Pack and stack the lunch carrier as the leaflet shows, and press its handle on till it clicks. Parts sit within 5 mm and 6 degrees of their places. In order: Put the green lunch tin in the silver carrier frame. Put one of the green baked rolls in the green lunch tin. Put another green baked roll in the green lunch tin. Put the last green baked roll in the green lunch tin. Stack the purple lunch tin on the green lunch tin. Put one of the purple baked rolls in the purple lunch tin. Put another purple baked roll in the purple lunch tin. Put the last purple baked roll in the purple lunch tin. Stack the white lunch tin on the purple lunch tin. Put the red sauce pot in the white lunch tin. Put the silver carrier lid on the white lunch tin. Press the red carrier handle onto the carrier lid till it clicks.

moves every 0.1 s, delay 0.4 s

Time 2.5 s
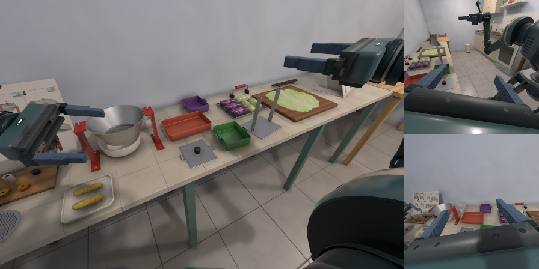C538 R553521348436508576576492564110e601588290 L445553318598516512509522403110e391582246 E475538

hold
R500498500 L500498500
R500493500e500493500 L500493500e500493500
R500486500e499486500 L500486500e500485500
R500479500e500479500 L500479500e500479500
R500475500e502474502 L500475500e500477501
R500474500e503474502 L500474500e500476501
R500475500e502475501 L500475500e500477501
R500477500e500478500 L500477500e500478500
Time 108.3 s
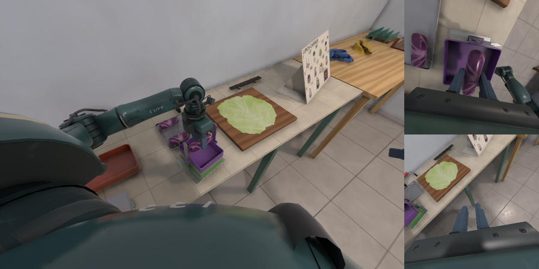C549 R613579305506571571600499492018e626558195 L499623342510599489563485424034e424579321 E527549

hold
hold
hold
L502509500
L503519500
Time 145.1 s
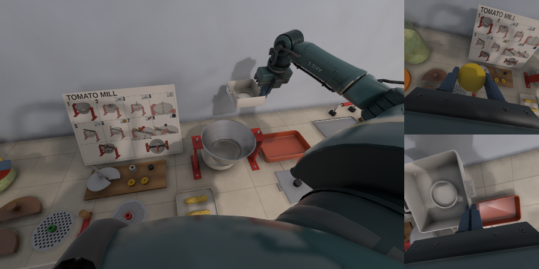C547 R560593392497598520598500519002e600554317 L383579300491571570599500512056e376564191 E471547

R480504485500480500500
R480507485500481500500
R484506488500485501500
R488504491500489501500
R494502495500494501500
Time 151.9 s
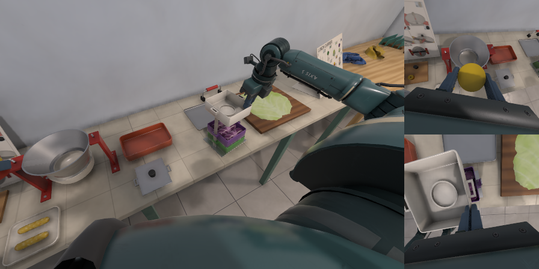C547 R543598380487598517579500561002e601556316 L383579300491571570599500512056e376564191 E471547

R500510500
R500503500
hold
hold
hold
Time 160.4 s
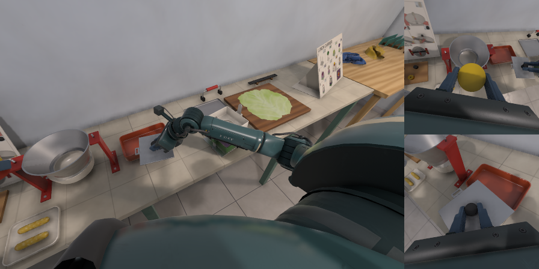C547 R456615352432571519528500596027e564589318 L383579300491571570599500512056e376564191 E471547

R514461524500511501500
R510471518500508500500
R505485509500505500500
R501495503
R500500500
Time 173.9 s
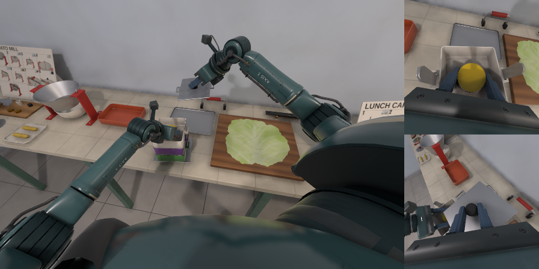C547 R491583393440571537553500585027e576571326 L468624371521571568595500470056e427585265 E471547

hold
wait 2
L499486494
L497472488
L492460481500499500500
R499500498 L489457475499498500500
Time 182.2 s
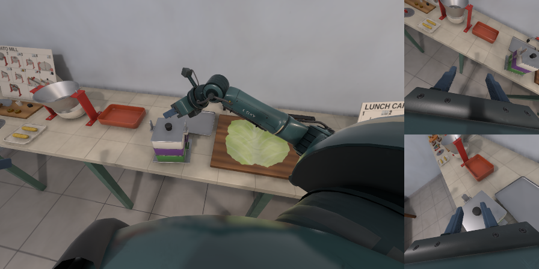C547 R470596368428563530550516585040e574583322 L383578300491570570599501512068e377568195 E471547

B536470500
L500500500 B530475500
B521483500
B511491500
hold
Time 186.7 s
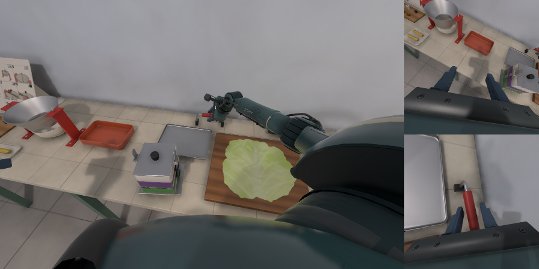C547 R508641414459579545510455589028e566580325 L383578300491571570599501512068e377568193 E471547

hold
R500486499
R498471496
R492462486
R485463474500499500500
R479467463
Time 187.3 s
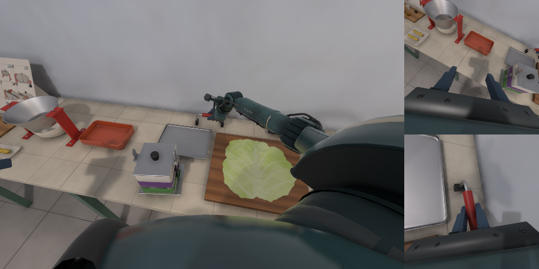C547 R508641414459579545510455589019e566580325 L383578300491571570599501512068e377568193 E471547

R475471458500498500500
R473474455
R473475455499498500500
R473474455e500503498
R473474456500498500500
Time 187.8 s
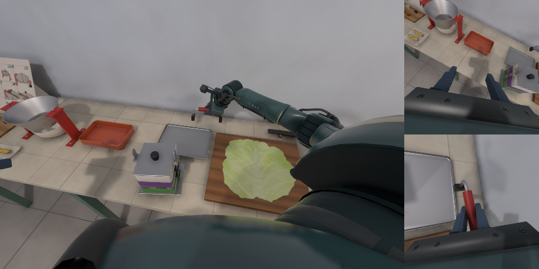C547 R502623402459579545509454588019e577576323 L383578300491571570599501512068e377568193 E471547

R473474456500498500500
R473474456
R473474455499499500500
R473474456500498500500
R473474456
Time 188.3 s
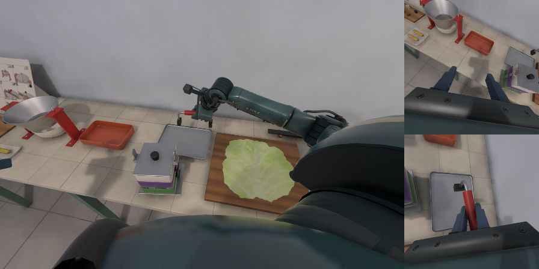C547 R488609379458579544506454589019e578577322 L383578300491571570599501512068e377568193 E471547

R474475458500498500500
R479480465
R485485474
R492492486
R497497495
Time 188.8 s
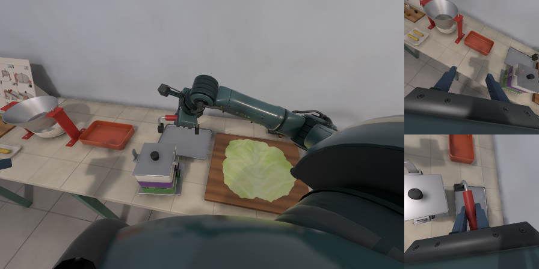C547 R474596356456579543505454589019e567578326 L383578300491571570599501512068e377568193 E471547

hold
hold
R492500492
R485500483500499500500
R478500475
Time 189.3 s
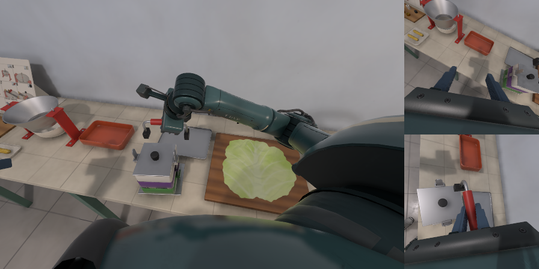C547 R468590347456579542504455589019e561579327 L383578300491571570599501512068e377568193 E471547

R478501473501499501500
R483506479
R491510488
R497509496
hold
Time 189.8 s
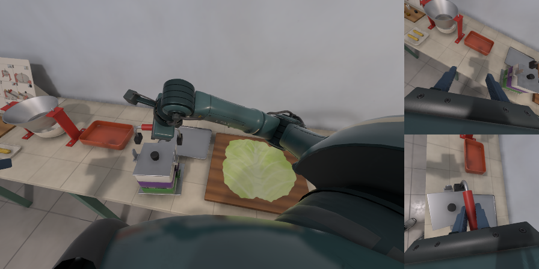C547 R461591338455579542503454589019e552581327 L383578300491571570599501512068e377568193 E471547

hold
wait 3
R500502500
R500504499
R500506499
R500505500
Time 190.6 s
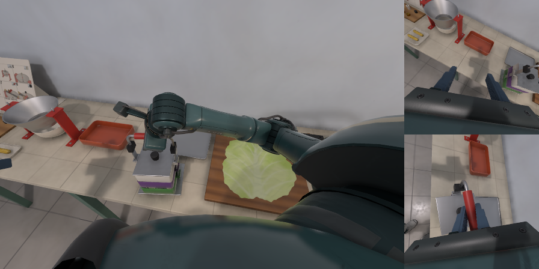C547 R458594335455579542503454589019e550583326 L383578300491571570599501512068e377568193 E471547

R500506500
R500506500
R500506500
R500505500
R500505500
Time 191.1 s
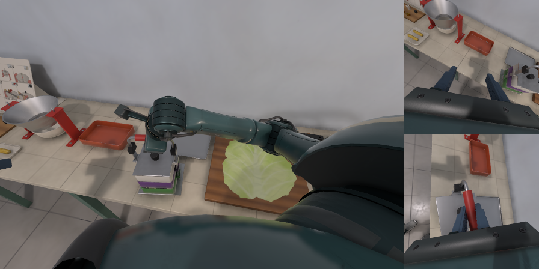C547 R458596335455578542503454589019e551583325 L383578300491571570599501512068e377568193 E471547

R500505500
R500505500
R500507500
R500500500
hold
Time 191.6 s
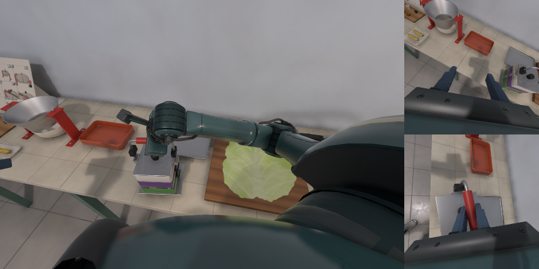C547 R458599335455579542503454589019e552584325 L383578300491571570599501512068e377568193 E471547

hold
hold
hold
hold
R500503500
R500506500
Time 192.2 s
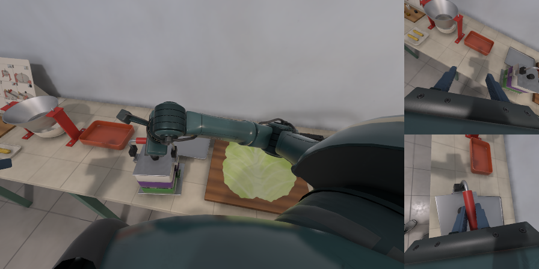C547 R458599335455579542503454589019e552584324 L383578300491571570599501512068e377568193 E471547

R500507500
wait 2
R500509500
R500511500
R500513500
R500515500
hold
R500515500
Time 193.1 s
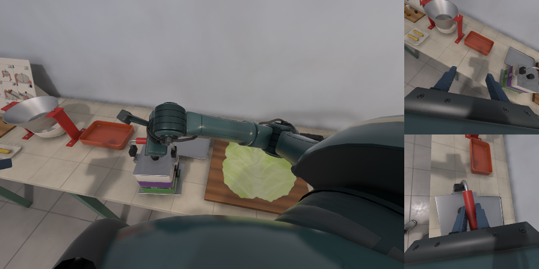C547 R458599335454578543503453588019e552585325 L383578300491571570599501512068e376568193 E471547

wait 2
R500509500
R500504500
R500501500
R500498500
R500497500
R500497500498500500500
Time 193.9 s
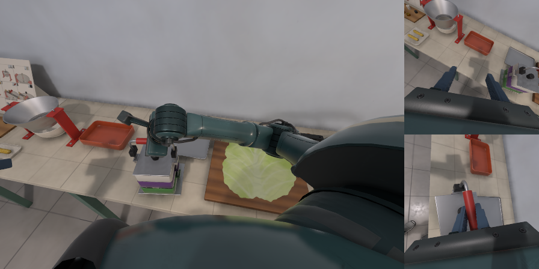C547 R458599335454578543503453588019e552585325 L383578300491571570599501512068e376568193 E471547

hold
hold
R500499500
R500500500499500500519
R500501500
R500502500499500500500
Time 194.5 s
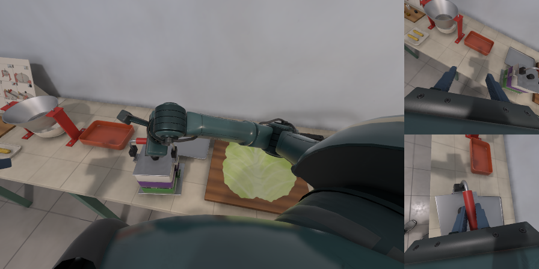C547 R458599335455578542503454589019e552584324 L383578300491571570599501512068e377568193 E471547

hold
hold
hold
hold
R504488497
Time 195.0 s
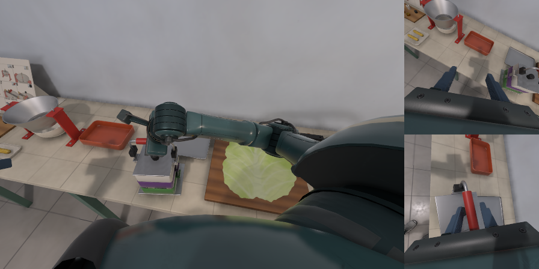C547 R458599335454578542503454589038e552584324 L383578300491571570599501512068e377568193 E471547

R506474494
R503461493e488480514
R497456493e483465522
R492452496e481451526
R492454498e483453521
R502468500e496470512
R513485501
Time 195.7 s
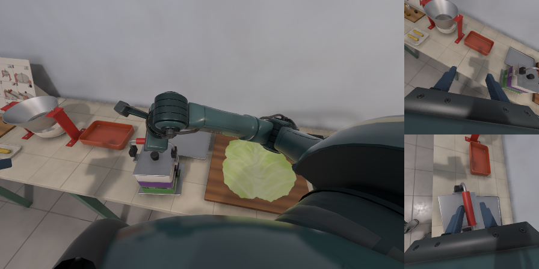C547 R459587333454578542503454589038e548576330 L383578300491571570599501512068e377568193 E471547

R513496502
R506500501
hold
hold
hold
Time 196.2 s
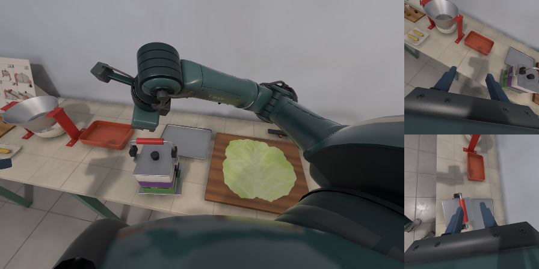C547 R460571332454579542503454589038e546563336 L383578300491571570599501512068e377568193 E471547

hold
hold
hold
hold
hold
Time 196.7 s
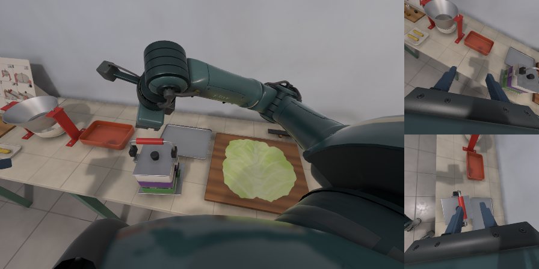C547 R461571332454578542503454589038e547563336 L383578300491571570599501512068e377568193 E471547

hold
hold
hold
hold
hold
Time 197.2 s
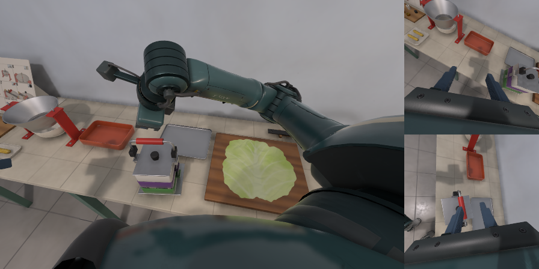C547 R461571332454579542503454589038e547563336 L383578300491571570599501512068e377568193 E471547

done
